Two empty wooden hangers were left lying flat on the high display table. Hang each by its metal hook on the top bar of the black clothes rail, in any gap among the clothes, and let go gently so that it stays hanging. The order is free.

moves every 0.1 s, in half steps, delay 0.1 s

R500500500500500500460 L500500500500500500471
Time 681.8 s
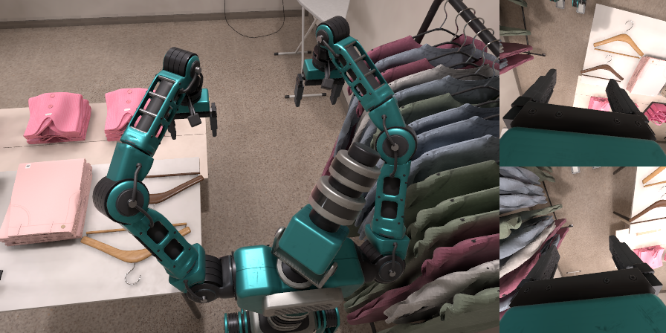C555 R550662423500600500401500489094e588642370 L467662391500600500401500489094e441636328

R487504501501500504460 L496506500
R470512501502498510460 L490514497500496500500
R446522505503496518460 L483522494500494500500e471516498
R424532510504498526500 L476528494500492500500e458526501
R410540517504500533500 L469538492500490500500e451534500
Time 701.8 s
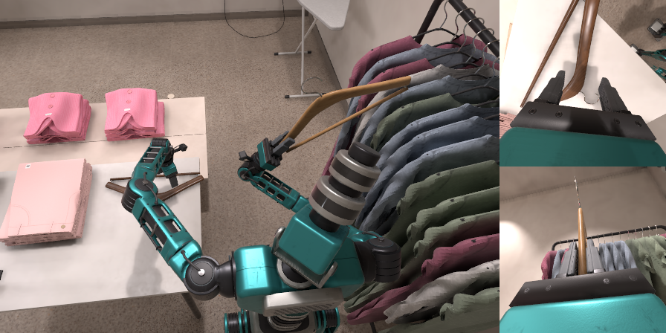C555 R538691417562422508511499401018e565750375 L424785433500600500554500416065e426700366

R566440509498500516500
R567444507498500516500 L498500501
R569448508499500515500
R572452509499500515500
R576456509499500515500
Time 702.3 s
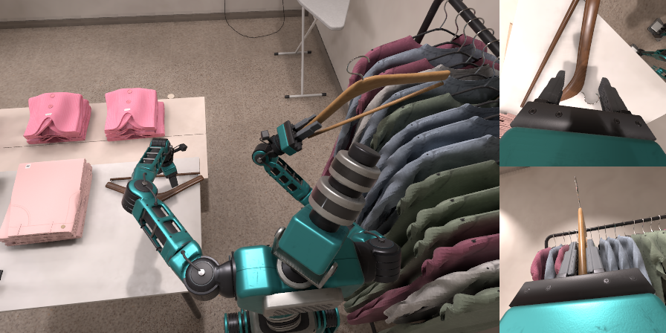C555 R557675420574434509511499401018e570747379 L424785433500600500554500416065e426701365

R578460509499500513500
R580464508499502513500e527488515
R581466510499502513500e528484517
R581466510499500513500e525484516
R580468508499500513500
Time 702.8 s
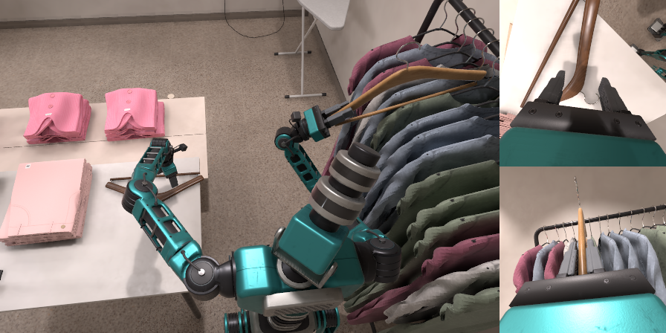C555 R579664422584446510511499401018e576744383 L424785433500600500554500416065e426701365

R580468508498500511500
R579468511498500511500
R574470510498500511500
R565472507500500511500
R546480504501500508500
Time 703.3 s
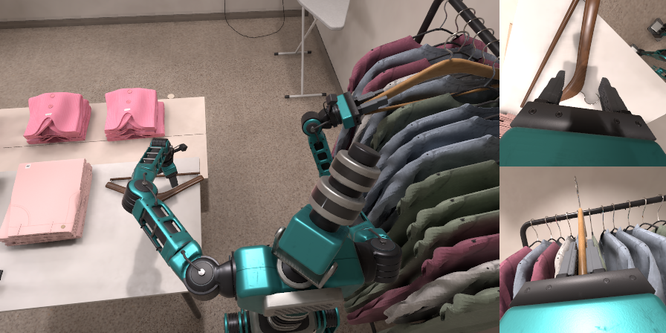C555 R602655425590458511512499401018e581738387 L424785433500600500554500416065e426701365

R529486502500500504500
R513494501
hold
hold
hold
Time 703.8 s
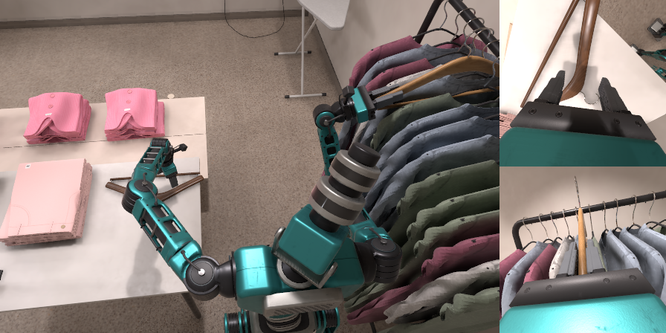C555 R609652426592463511512499401018e583736389 L424785433500600500554500416065e426701365

R507498502498502501500
R516496502498502505500
R524494502497502508500
R529494502497502510500
R536494504499502509500
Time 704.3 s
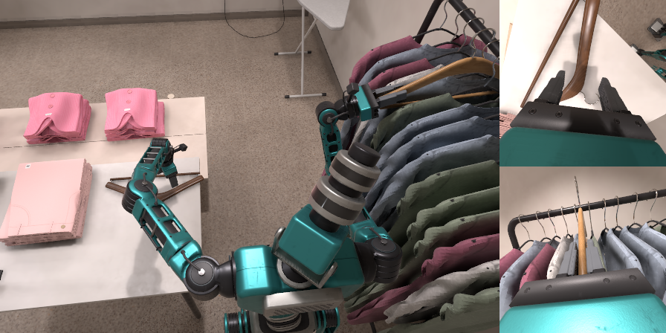C555 R613652426594467510510498401018e582734390 L424785433500600500554500416065e426701365

R540494504498500507500
R539500502498500505500e519494504
R535506502500500504500e520498501
R529516502501500504500e515506499
R522522502501500502500
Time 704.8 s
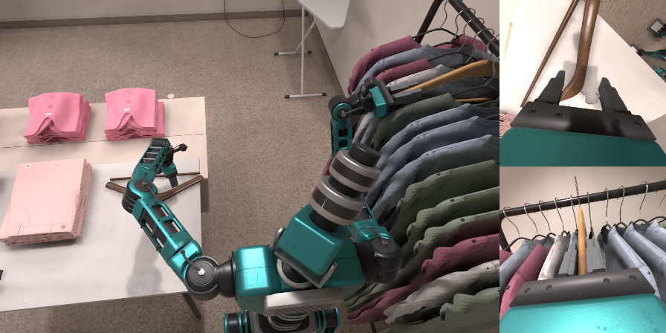C555 R623652427596475510510497401018e585731391 L424785433500600500554500416065e426701365

R518522502
R511522502498500501500
R504524500
R502522499
R504518500
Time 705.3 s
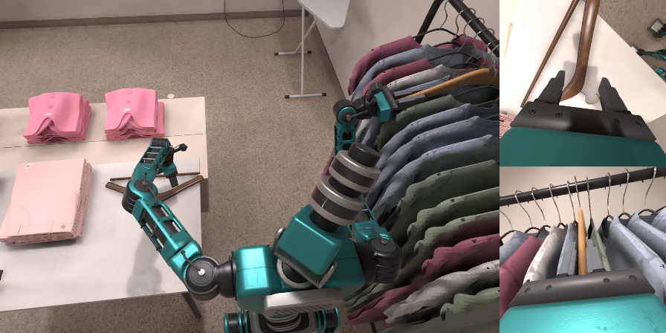C555 R627658428597477511510497401018e587735389 L424785433500600500553500416065e426701365

R504514500
R502510499
R500506500501502502500
R501504502
hold
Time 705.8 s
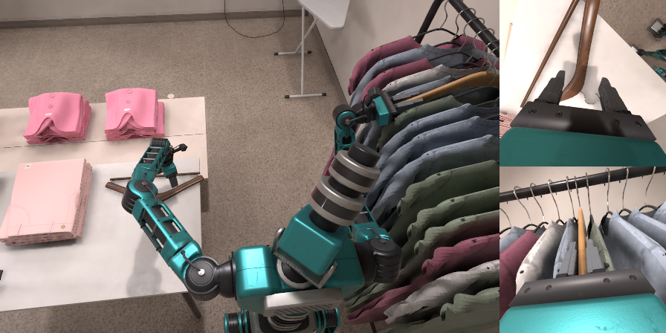C555 R627661428596475510510497401018e588738388 L424785433500600500554500416065e426701365

R502504499500500504510 L502502499
L500514500
L501530502
L501548504
L501560502
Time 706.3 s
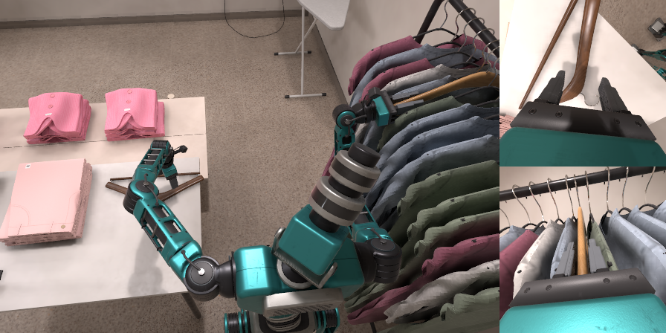C555 R628661428597476510510497401028e588738388 L424788433500600500554500416065e427703366

L499562503
R498500501 L501560502
R491502499 L501556502
R480504499 L500550500
R469506497 L500538500
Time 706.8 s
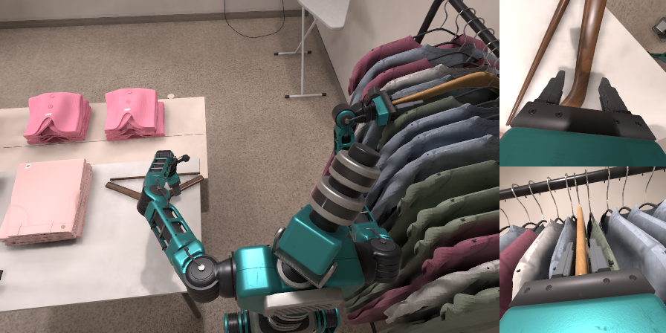C555 R627662428597477510509497400028e587738388 L424805434500600500554500416065e433716369

R457508495 L501528502
R448510494 L499514503
R440512493
R438512494
R440512495
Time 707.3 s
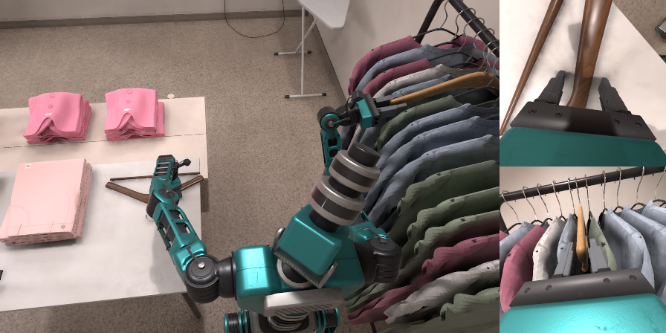C555 R614664426597477510510497401028e581739387 L424811434500600500554500416065e437722370

R450510493
R459508494
R471506498
R482504498
R493502498
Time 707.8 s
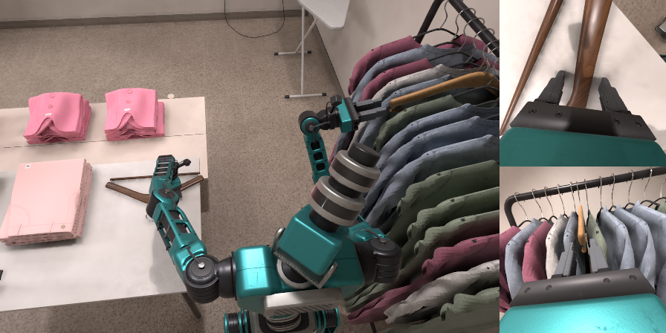C555 R601667425597477510510497401028e574740385 L424811434500600500554500416065e437722370

hold
L500500500500500500460
L500500500500500500460
L500500500500500500460
L500500500500500500460
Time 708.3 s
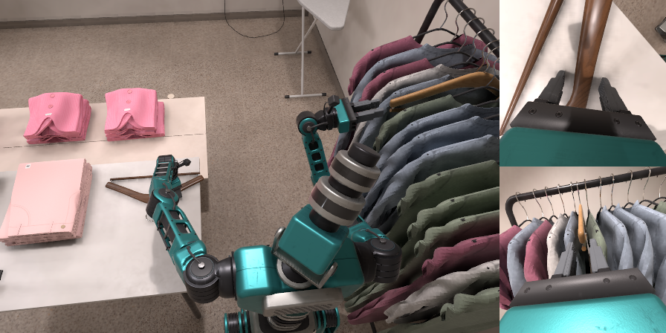C555 R600667425597477510510497400028e573740385 L424811434500600500554500416062e437722370

L500500500500500500460
L500500500500500500460
L500500500500500500464
hold
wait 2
R487504501504496499522 L500482500
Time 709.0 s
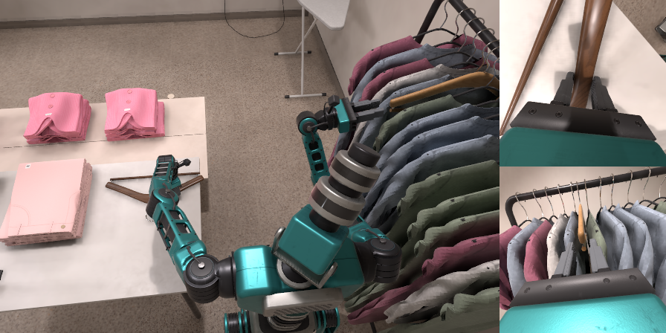C555 R600667425597477510510497400028e573740385 L424811434500600500554500416035e437722370

R475510501507494495500e502510493 L500458500
R460514502507492491500e502516489 L500432500
R451518501510488488500e499522485 L503414497499500498500
R441524501512484487500 L509402495499500496500
R434530500513482484500 L519396493497500493500
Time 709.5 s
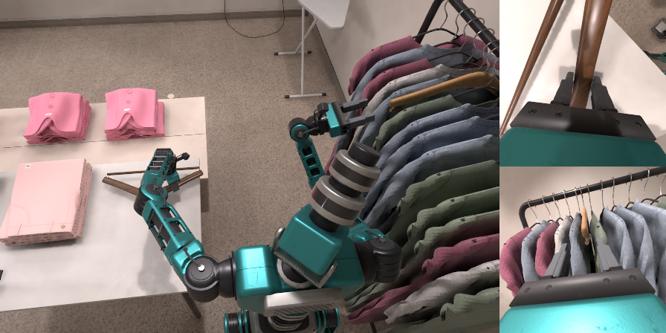C555 R592670425594470515516503401050e573743383 L424798434501600501554500416035e430710368

R430536497514482482500 L530396489495500487500
R431542494513482482500 L539398485494500483500
R432548490512482481500 L549402481492500479500e485454484
R436550484512482481500 L556406479491500476500e491456488
R442552482510482481500 L562406478490502474500
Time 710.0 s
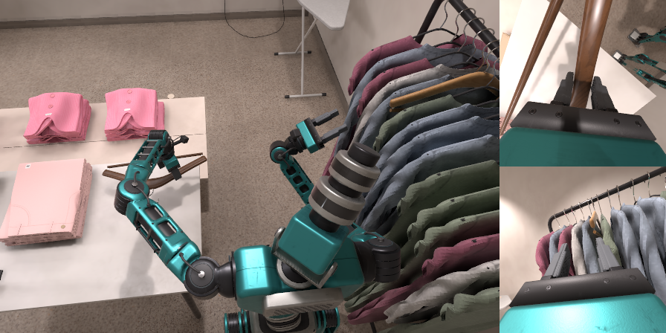C555 R573681424584452526535510407050e573753375 L433769430514599496553490416035e422695362

R442552477509482479500 L562406478490502474500
R442552473511484479500 L560406477490502474500
R448550471512484481500e526524477 L560406477492500473500
R450548465512482481500e526520479 L562406478492500473500
R452546463512482481500e525518476 L562404476490502474500
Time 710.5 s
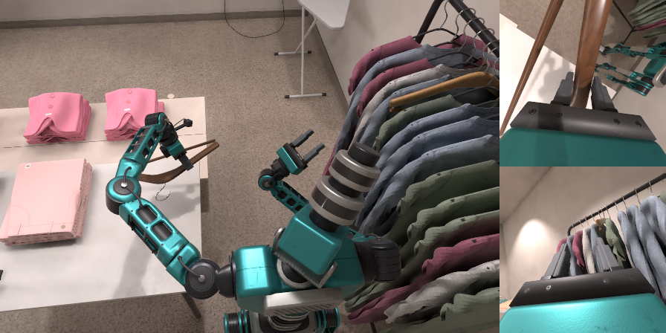C555 R557695417568434533552511415050e579761366 L449744424538592488548470417035e420686358

R453544460512482481500e521516477 L562404476490504474500
R454542458512484481500e521514481 L562406476490502474500
R453538456512484481500 L562406476489502472500
R452534454514484480500 L562406476489504472500
R454532451514484482500 L562406476489504472500
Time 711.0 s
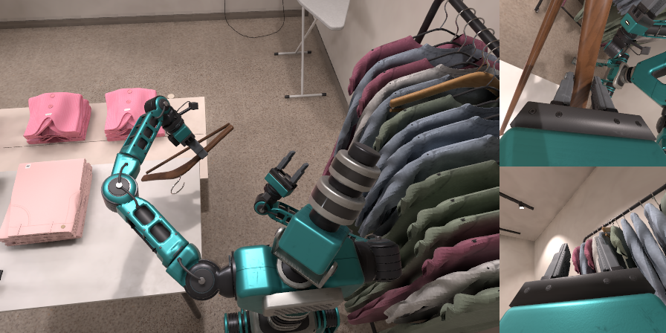C555 R543708405548419535568509427050e585766360 L466717417560578480536452420035e421681357

R454530451514482482500 L561406475489504472500e509482501
R452526448514482482500 L561406475489504470500e509484501
R451526446516484481500 L563406474489504470500e510486503
R448524449516484479500 L560406473489504470500e510488505
R448524449514484480500 L560404473489504470500e511490506
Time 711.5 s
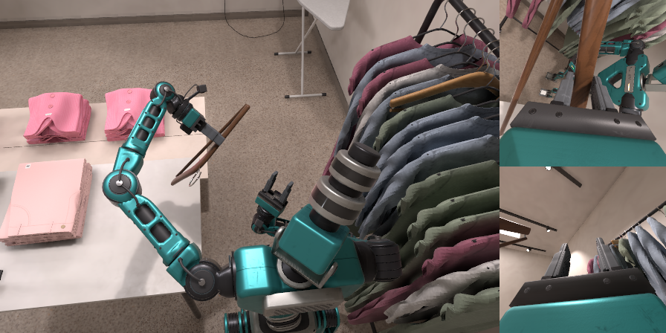C555 R530716391526408528580505440050e587767358 L484691410577556470517436425035e423677357

R448522449514486482500 L563406474488506468500e512494508
R452520454513488482500 L563406474488506468500e514490510
R458516463509488484500 L560406473488506468500
R465514470508490486500 L560406473488506468500
R478510481505494492500 L558406473488506468500
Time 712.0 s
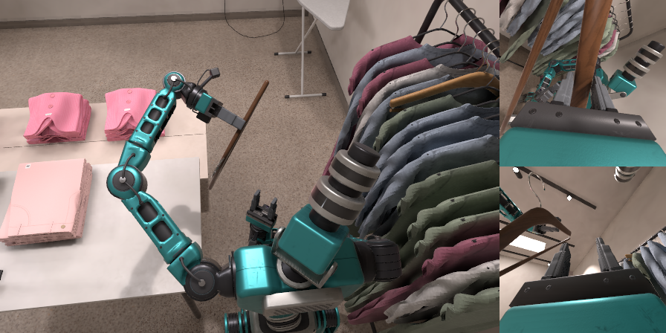C555 R516722378506402520588496452050e585768357 L501664403588527461493426433035e427674360

R487506488502498495500 L557410474488504468500
R493502494501498497500 L549420477489504472500e516490509
L540434481490504478500
L528452489494502485500
L517472494496502491500
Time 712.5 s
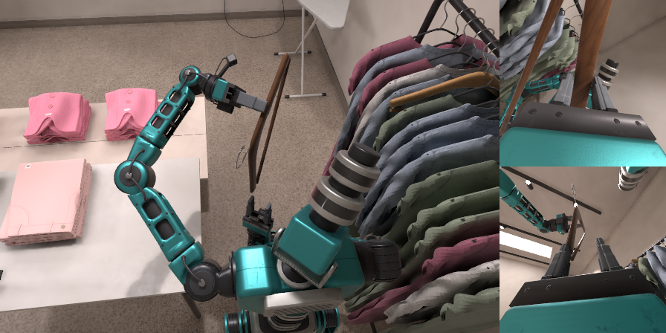C555 R513723375501401517589493455050e585768357 L515641396589498455469425442035e432672363

L506488498498500494500
L502496499
hold
hold
R501484502
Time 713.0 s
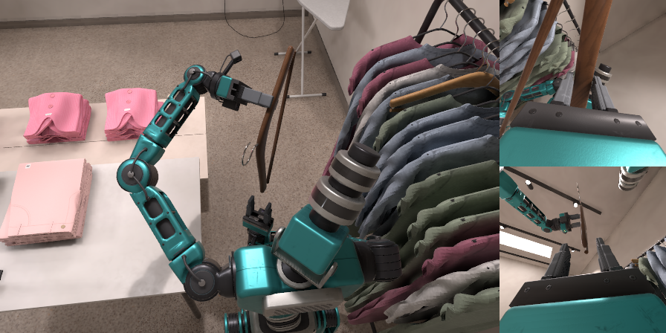C555 R513723375501401517589493455050e585768357 L518637395589493455466425443035e433672364

R500466506
R501450508
R502440510501500497500
R502434510e506484526
R500434511
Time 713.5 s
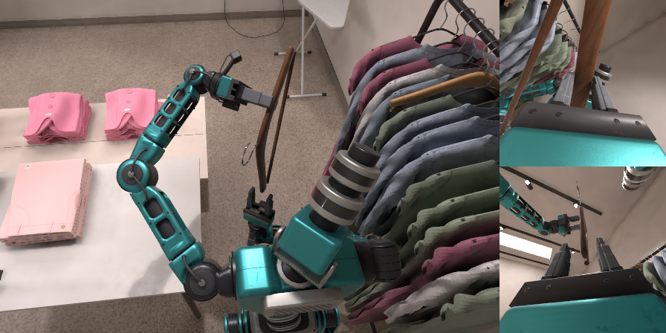C555 R513711377500401517589492455050e586766360 L518637395589493455466425443035e433672364

R500438511
R500442511
R500454506
R501468504
R501486502500498500500
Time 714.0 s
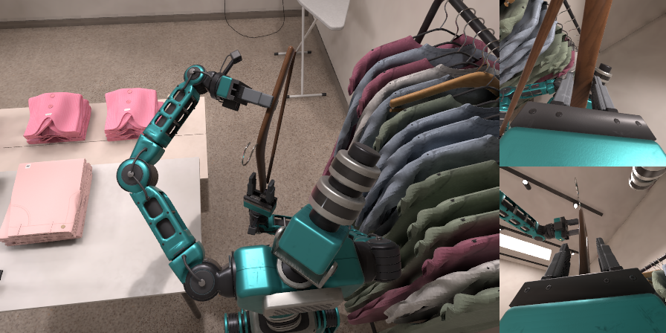C555 R513696379500401517589492455050e585763365 L518637395589493455466425443035e433672364

R500496500
hold
R500500500500500500460
R500500500500500500460
R500500500500500500460
R500502500500500500460
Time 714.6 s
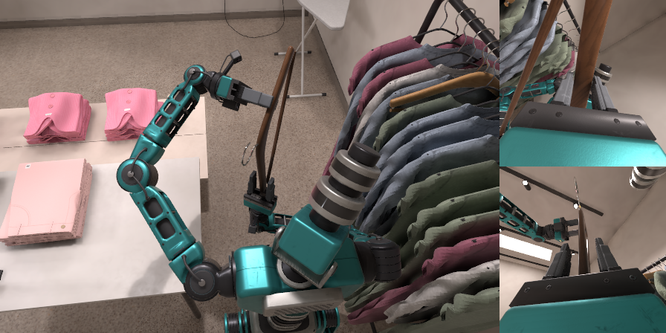C555 R513695379500401517589493455043e585763366 L518637395589493455466425443035e433672364

R500502500500500500462
R500500500
hold
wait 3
L500500500500500500537
hold
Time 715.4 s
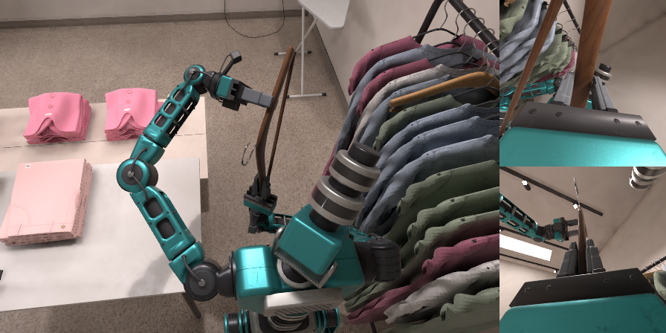C555 R513695379500401517589493455018e585763366 L518637395589493455466425443035e433672364

hold
hold
hold
hold
hold
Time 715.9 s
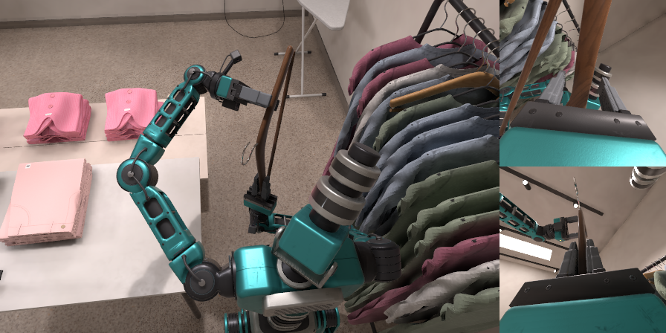C555 R513695379500401517589493455018e585763365 L518637395589493455466425443068e433672364

hold
L491502504
L475502512
L457502523
L442504528
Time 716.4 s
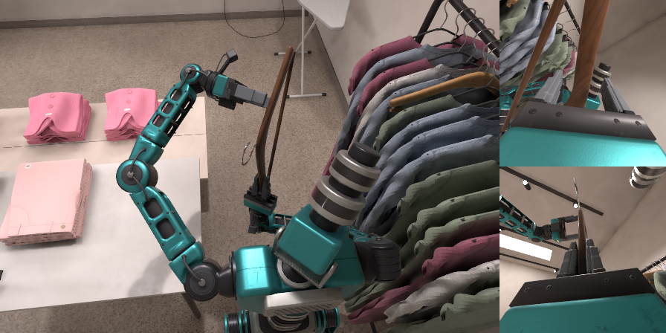C555 R513695379500401517589493455018e585763365 L514638397589493455466425443072e432672364

L434506529
L430510524
R503504507500504500500 L429512510e486504490
R510510522502510499500 L429514493
R519516540502518499500 L432516479
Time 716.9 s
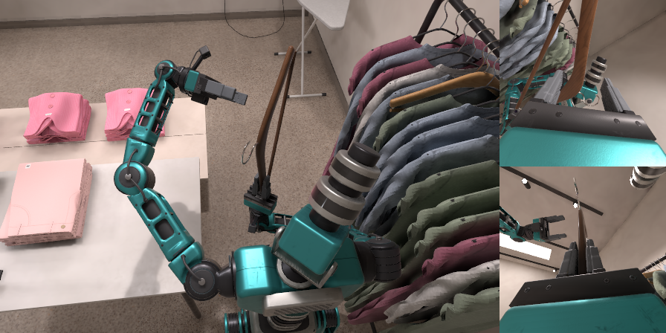C555 R513696381501401517588492453018e585763365 L495640403589493455466425443072e430675363

R526524557503524501500 L435520471
R532532571504530500500 L437520469500502500500
R536534578504534499500e516488515 L440518467
R541536581502536499500e512486515 L453516473
R542536582502536499500 L467512481
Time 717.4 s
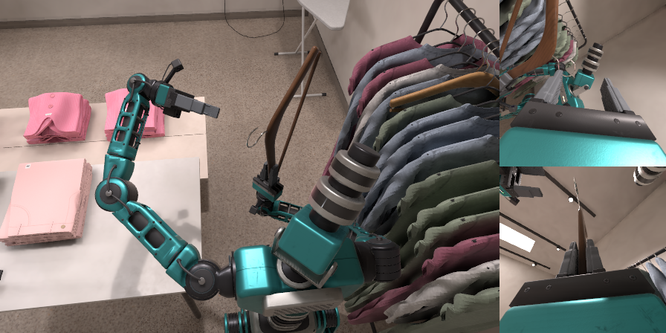C555 R522704399505401513572495431018e589761368 L477645395589493455465425443072e419680354

R542536582504536499500 L481506490
R544536582504536499500
R546536581502534499500 L500500500
R546536581502534499500
R545534579502534499500
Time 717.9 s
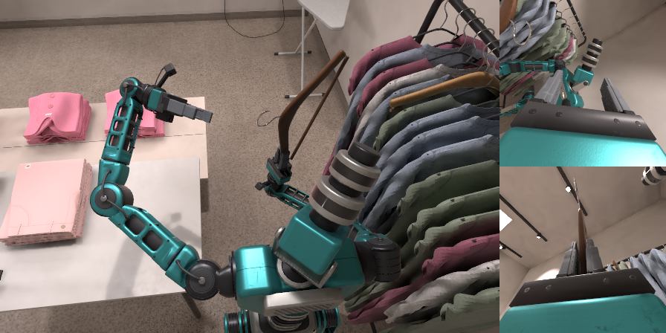C555 R534714422508401507545497411018e588757372 L474647393589493455465425443072e417681351

R546532575502534499500
R540530566502530499500
R531522552500522500500
R525512538500516500500
R517508523500512500500e451470512
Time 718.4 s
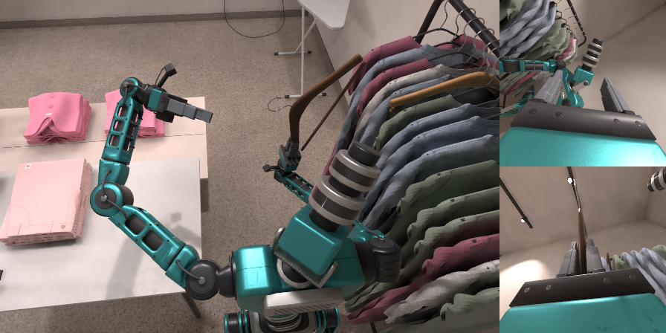C555 R545722439509400502519500402018e576748379 L474647393589493455465425443072e417681351

R506506510e467484504
hold
hold
hold
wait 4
R508488503500500504500
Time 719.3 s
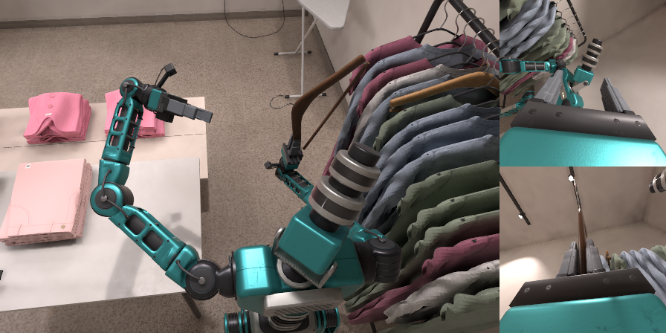C555 R547723442509400502515500401018e569744381 L474647393589493455465425443072e417681351

R516474509498502511500
R523462510498502518500
R528456511498502522500
R527450509498502522500
R526448505498500524500
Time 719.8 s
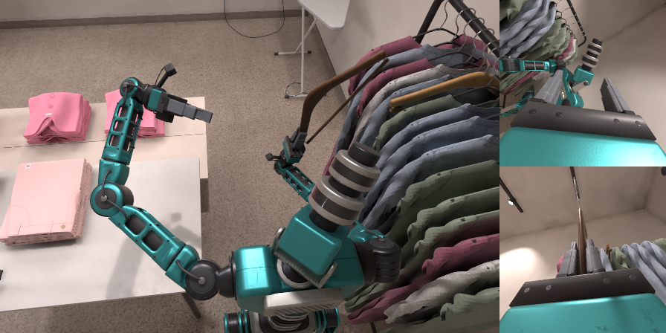C555 R552714444524403504514500401018e573746380 L474647393589493455465425443072e417681351

R525450503497500525500
R522450502497500525500
R525450503498500524500
R527448503498500524500
R533446502497502525500
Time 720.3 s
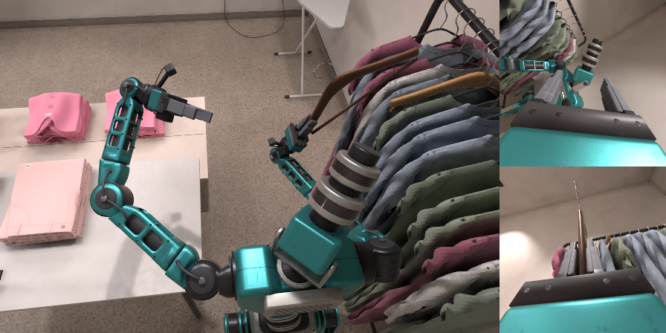C555 R560700445548412506514500401018e574747380 L474647393589493455465425443072e417681351

R538444505497500525500
R545442506498500524500
R552440506498500524500
R556440506498500522500
R559440508498500522500
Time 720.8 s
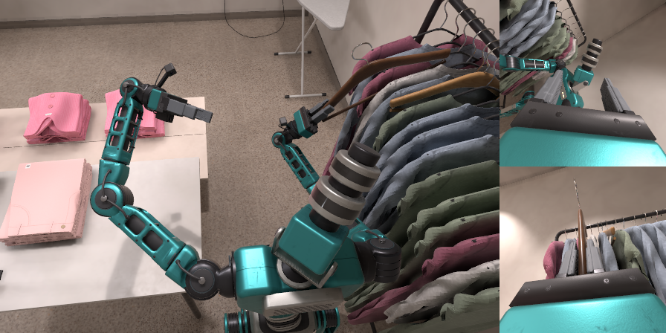C555 R572684447568427509514501401018e574744382 L474647393589493455465425443072e417681351

R560442507497502520500
R560442507497500520500
R560442507497500520500
R560442507498500522500
R560444507498500522500
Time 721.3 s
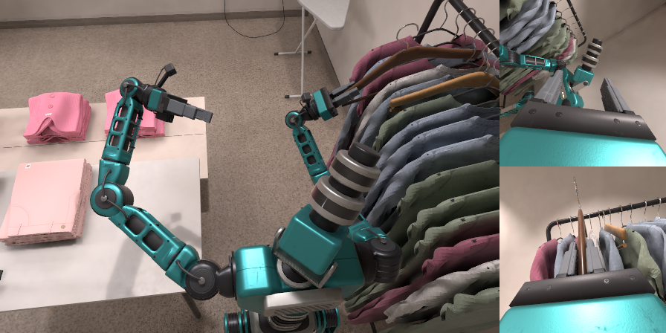C555 R589668449582444510513501401018e574737387 L474647393589493455465425443072e417681351

R559444508497500520500
R554448507498500518500
R547454506498500516500
R534466504498500511500
R520478503500498506500
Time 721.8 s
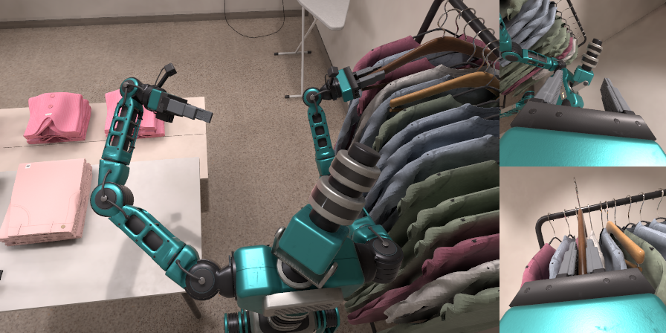C555 R604654451592462511512501401018e574724392 L474647393589493455465425443072e417681351

hold
R503498501
hold
hold
R507498502498500501500
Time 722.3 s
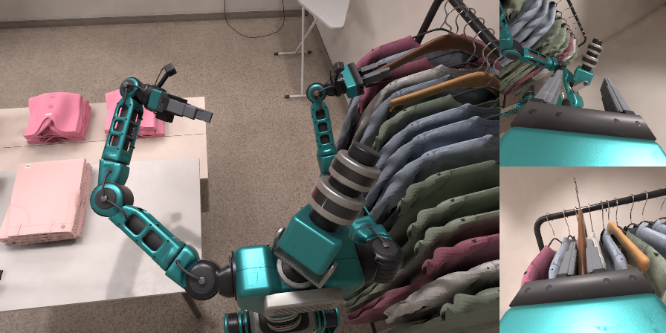C555 R606652451592464512513501401018e574722393 L474647393589493455465425443072e417681351

R518496502497502503500
R527494505497502508500
R534494504495502510500
R537492503497502508500
R540494504498502505500
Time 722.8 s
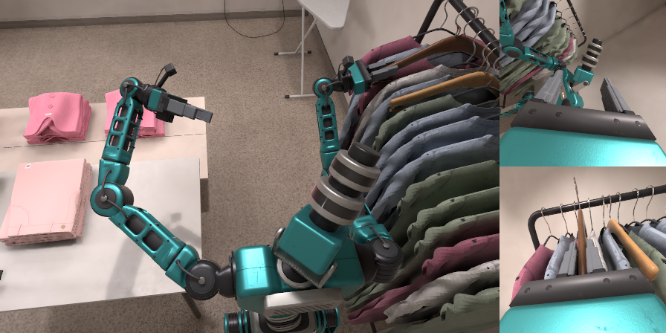C555 R613651452595471511511499401018e575718394 L474647393589493455465425443072e417681351

R538502505499502503500
R532510505499500503500
R525516503499500503500
R520520501500500504500
R515522501501500502500
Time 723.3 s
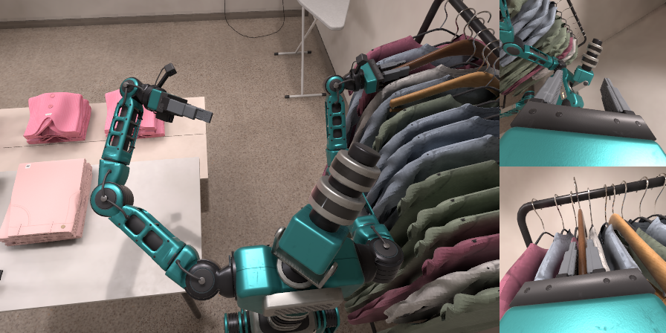C555 R622653453596476511511498401018e578718395 L474647393589493455465425443072e417681351

R509522501
R505524502
R504522500
R502518499
R502514499
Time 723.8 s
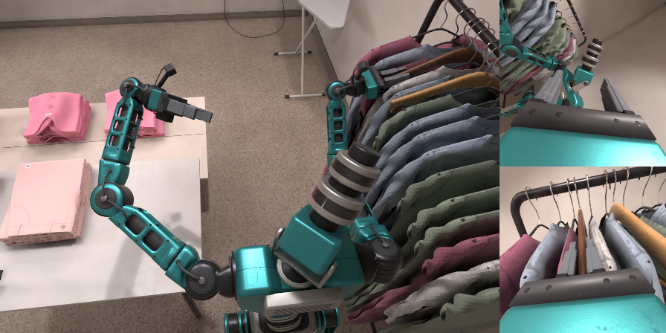C555 R624660453597476511511498401018e580722394 L474647393589493455465425443072e417681351

hold
hold
R501504502
hold
R500500500499500498500
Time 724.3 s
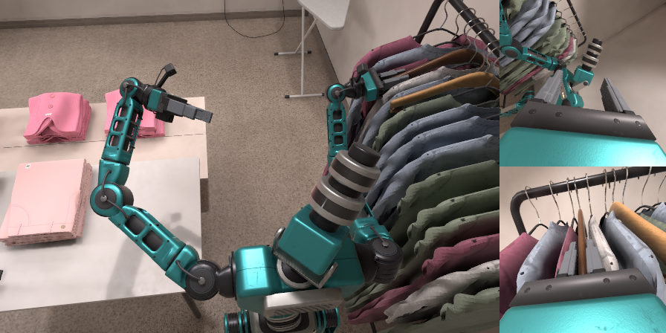C555 R624661453596475511511498401018e580724393 L474647393589493455465425443072e417681351

hold
hold
hold
hold
R500498500502500499510 L500500500
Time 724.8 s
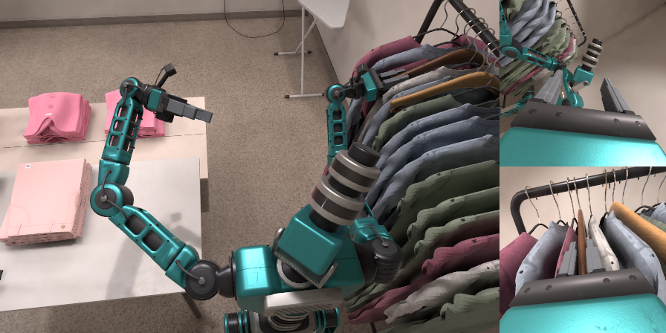C555 R624661453596474511510498401018e580724393 L474647393589493455465425443072e417681351

R500500500501500502500
R500500500
hold
hold
hold
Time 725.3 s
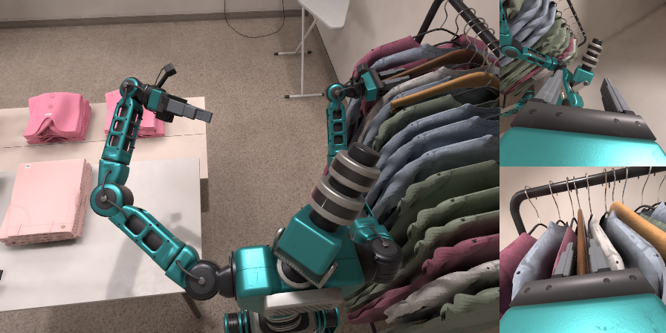C555 R624661453596475511511498401028e580724394 L474647393589493455465425443072e417681351

hold
hold
hold
R494502500
R485506499499500503500
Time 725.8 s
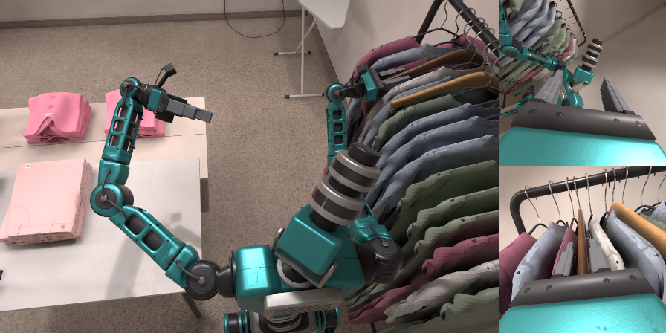C555 R624661453596475511510498401028e580724393 L474647393589493455465425443072e417681351

R471510498
R460510496501500502500
R446510493
R434512491
R426514490
